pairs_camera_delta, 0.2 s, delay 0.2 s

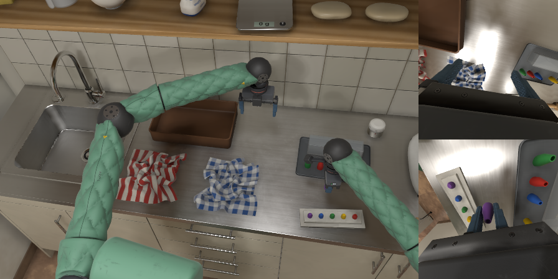R 425 166 1414, 10 61 79, 13 -79 59, 24. L 185 -106 1498, 9 61 79, 98 10 -19, 110. Base. Camera 1351, -10 -61 -79

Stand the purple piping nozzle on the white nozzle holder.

R: position x=-58 y=+56 z=-36 rotation rx=-0.6 ry=-1.8 rz=-2.4 grip=-4 | L: position x=+0 y=+0 z=+0 | base forward=+0 left=+0 turn_left=+0.0
